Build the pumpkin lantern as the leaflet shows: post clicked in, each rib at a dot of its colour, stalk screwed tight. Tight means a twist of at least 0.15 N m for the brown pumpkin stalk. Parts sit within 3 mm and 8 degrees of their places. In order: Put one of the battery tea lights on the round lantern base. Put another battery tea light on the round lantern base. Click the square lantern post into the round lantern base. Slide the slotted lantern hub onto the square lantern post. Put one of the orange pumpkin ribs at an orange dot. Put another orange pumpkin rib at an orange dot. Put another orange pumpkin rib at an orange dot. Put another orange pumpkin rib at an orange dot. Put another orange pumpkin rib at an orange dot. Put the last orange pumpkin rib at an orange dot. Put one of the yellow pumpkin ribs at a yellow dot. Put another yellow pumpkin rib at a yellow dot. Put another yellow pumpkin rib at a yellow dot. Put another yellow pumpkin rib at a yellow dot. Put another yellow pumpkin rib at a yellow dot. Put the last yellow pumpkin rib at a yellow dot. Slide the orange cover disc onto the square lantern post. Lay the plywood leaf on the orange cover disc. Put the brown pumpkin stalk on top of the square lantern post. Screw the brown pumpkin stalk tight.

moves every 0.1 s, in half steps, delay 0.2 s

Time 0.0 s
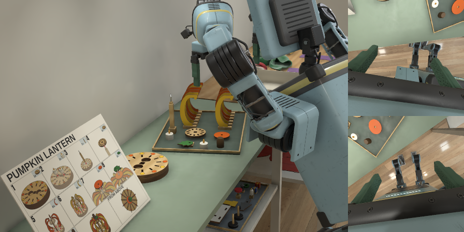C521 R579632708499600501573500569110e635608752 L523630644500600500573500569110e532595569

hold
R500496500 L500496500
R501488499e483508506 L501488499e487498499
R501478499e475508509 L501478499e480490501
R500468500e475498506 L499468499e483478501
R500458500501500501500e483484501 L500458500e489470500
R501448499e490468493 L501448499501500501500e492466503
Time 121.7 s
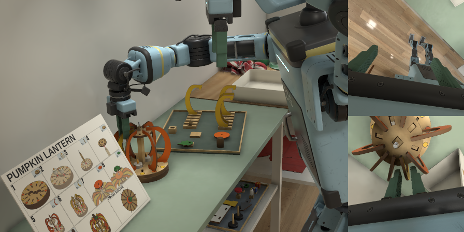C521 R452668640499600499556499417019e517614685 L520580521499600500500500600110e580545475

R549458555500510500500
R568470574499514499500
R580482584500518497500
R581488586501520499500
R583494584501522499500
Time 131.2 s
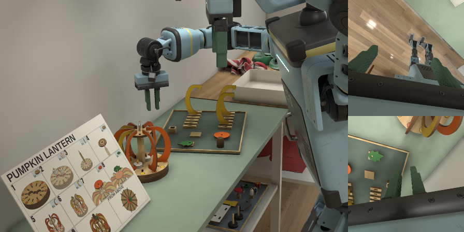C521 R478666695498600499409498459019e549612725 L520580521499600500500500600110e580546475

R550498602501454499500
R549496601501454499500
R549494601500454500500
R550494602500452500500
R550494602501454499500
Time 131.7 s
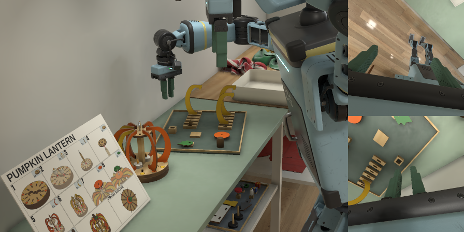C521 R489666720499600500431499428019e567610734 L520580521499600500500500600110e580546475

R552492601500456497500
R552490601499458499500
R552490601500462500500
R549490598500466500500
R546492588501472499500
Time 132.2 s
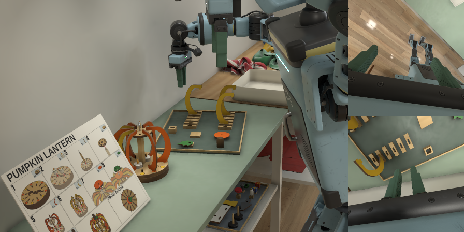C521 R504663751500600499468499405019e581608738 L520580521499600500500500600110e580546475

R537496572501480499500
R525502550500488500500
R514514525500494500500
R505516509
hold
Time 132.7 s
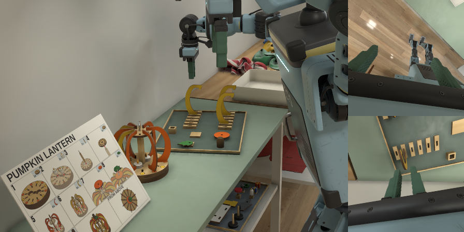C521 R512665765500600500481500402019e585607739 L520580521499600500500500600110e580546475

hold
hold
hold
R500516500
R500532500501500501500
R500542500
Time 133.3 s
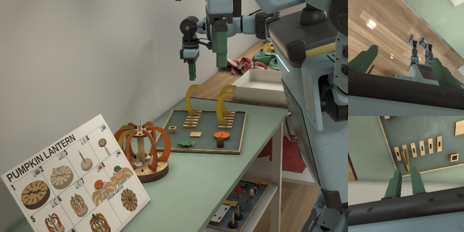C521 R512666765500600500481500402019e585608739 L520580521499600500500500600110e580545475

R500542500
R500534500
R500522500
R500510500
R500504500
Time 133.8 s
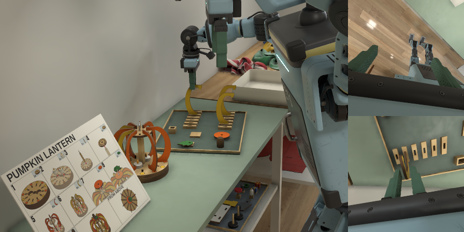C521 R511676765500600500481500402019e584609738 L520580521499600500500500600110e580545475

hold
hold
R500500500500500500480
hold
hold
hold
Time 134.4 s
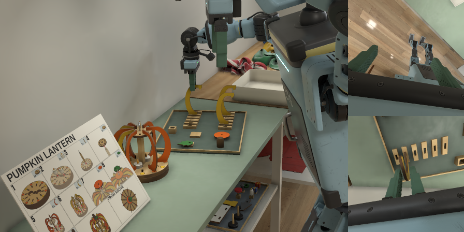C521 R511676765500600500481500402004e584609738 L520580521499600500500500600110e580545475

R500498500
R500484500
R500466500
R499452499500498500500
R496444493
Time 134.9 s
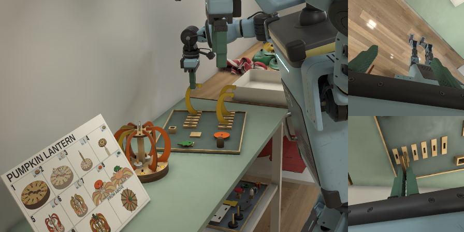C521 R512671765500600500481500402004e584609739 L520580521499600500500500600110e580546475

R488452468500492500500
R478462439500486500500
R469468413499480499500
R462466400499476499500
R460466394499472499500
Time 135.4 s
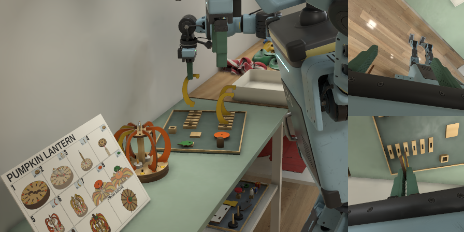C521 R508661753500600500491500400004e584607739 L520580521499600500500500600110e580545475

R461466393499470499500
R461466393497468500500
R461466396499466501500
R461466396500464500500e444496485
R464468396499462499500
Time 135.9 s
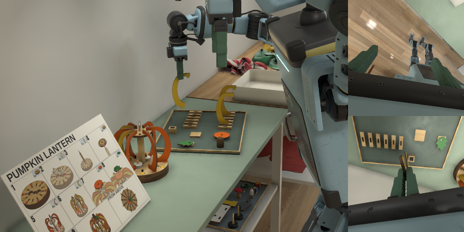C521 R497651724500600500520500402004e574608736 L520580521499600500500500600110e580545475

R464466396499460499500
R464470396499460499500
R462466397499460501500
R464468399499460501500
R465468397499458501500e428484457
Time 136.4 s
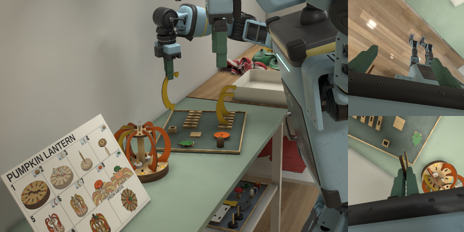C521 R488642696500600500554500416004e555608729 L520580521499600500500500600110e580545475

R464470396499458499500e428470452
R464472396499460499500e432460448
R464472396499460501500e434460441
R465476394499460501500e437468435
R464482393499460501500e441466430
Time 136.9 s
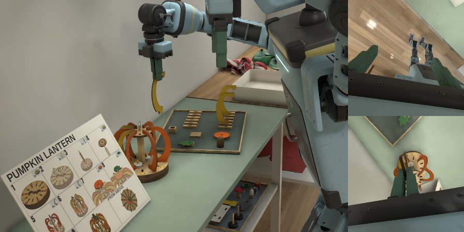C521 R478633665500600500584500445004e536600715 L520580521499600500500500600110e580546475

R463490391499462501500e442470423
R463500391500462500500
R465520397499464501500
R466544407499466501500
R475574432499470501500
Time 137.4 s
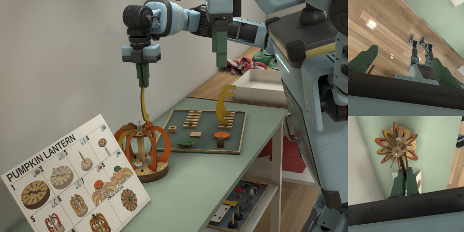C521 R470633638500600500597500475004e521595694 L520580521499600500500500600110e580546475

R481596458499472501500
R491602487499476501500
R497596505500480500500
R499584523500482500500
R498570528500486500500
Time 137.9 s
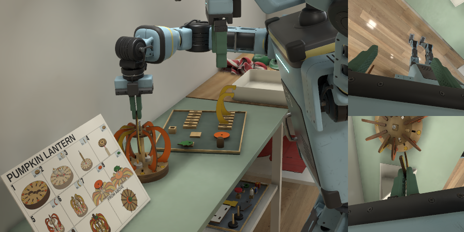C521 R465656629500600500600500500004e517606687 L520580521499600500500500600110e580546475

R498550525
R500534518500498500500
R501518510
hold
hold
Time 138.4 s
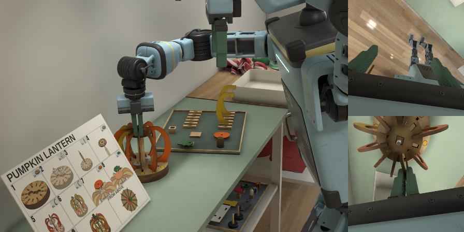C521 R465669634500600500600500506004e519612690 L520580521499600500500500600110e580546475

hold
R501502499500500503500
R504504499
R504508499
R501508499
R499510499
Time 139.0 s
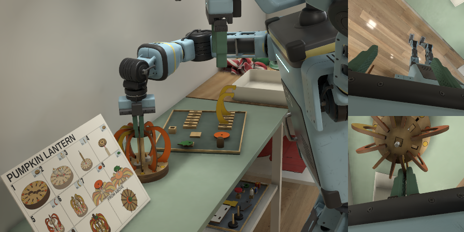C521 R465670634499600500600501506004e519613691 L520580521499600500500500600110e580546475

R500510500
R500510500
R500508500
R500506500
hold
